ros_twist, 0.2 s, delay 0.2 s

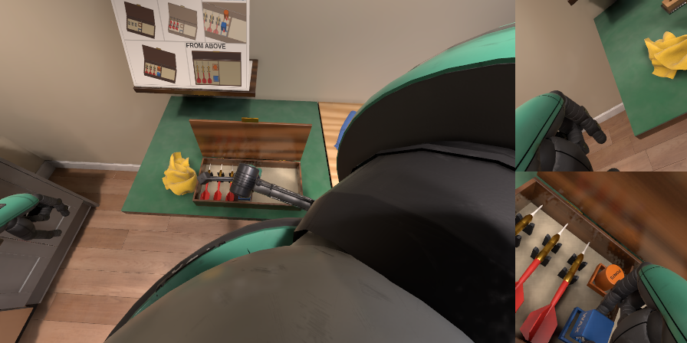R 305 -159 56, -10 10 -99, 79 -60 -14, 16, tips 15 24 124, 15 65 125, 7 45 63, -10 43 56, -22 42 51. L 418 270 202, 0 0 -100, -86 50 0, 17, tips 15 -24 125, 15 -69 125, 6 -43 74, -10 -41 66, -22 -39 59. Base. Head -35 59. Camera 58 -39 636, 41 -29 -86, -58 -82 0

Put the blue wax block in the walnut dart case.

right_twist: {linear: {x: 0.000, y: -0.001, z: -0.023}, angular: {x: 0.00, y: 0.00, z: 0.00}}
right_gripper: {position: 0.001}
right_thumb: {thumb_x: 0.000, thumb_y: 0.000, thumb_z: 0.000}
right_index: {index_x: 0.000, index_y: 0.000, index_z: 0.000}
right_middle: {middle_x: 0.000, middle_y: 0.000, middle_z: 0.000}
right_ring: {ring_x: 0.000, ring_y: 0.000, ring_z: 0.000}
right_little: {little_x: 0.000, little_y: 0.000, little_z: 0.000}
left_twist: {linear: {x: 0.000, y: 0.000, z: 0.000}, angular: {x: 0.00, y: 0.00, z: 0.00}}
left_gripper: {position: 0.017}
left_thumb: {thumb_x: 0.000, thumb_y: 0.000, thumb_z: 0.000}
left_index: {index_x: 0.000, index_y: 0.000, index_z: 0.000}
left_middle: {middle_x: 0.000, middle_y: 0.000, middle_z: 0.000}
left_ring: {ring_x: 0.000, ring_y: 0.000, ring_z: 0.000}
left_little: {little_x: 0.000, little_y: 0.000, little_z: 0.000}
cmd_vel: {linear: {x: 0.000, y: 0.000}, angular: {z: 0.00}}
head: {pan: 0.00, tilt: 0.00}
